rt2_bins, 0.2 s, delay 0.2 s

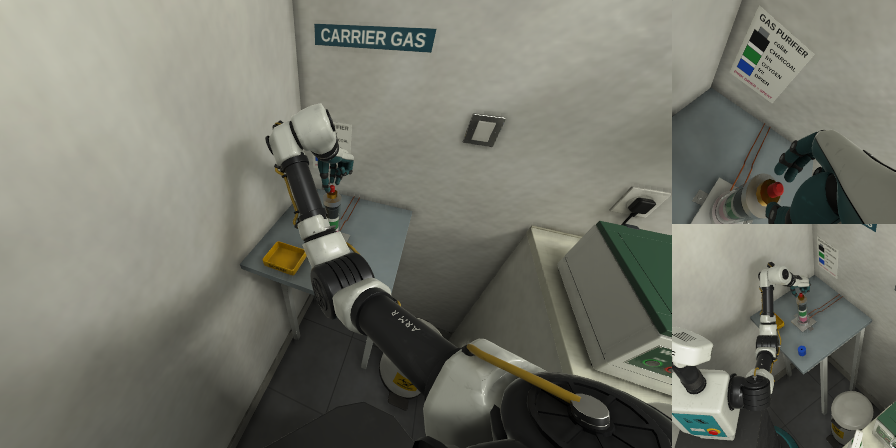R 625 -278 238, 0 0 -100, 65 -76 0, 30, tips 15 24 124, 23 69 125, 6 69 125, -10 40 66, -21 39 60. Base. Head -25 40. Camera 84 -38 618, 67 -32 -67, -42 -91 1

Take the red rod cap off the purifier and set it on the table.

0 129 128 127 128 128 128 213 128 130 128 128 125 128 128 126 128 128 128 128 128 128 128 128 128 128 128 128
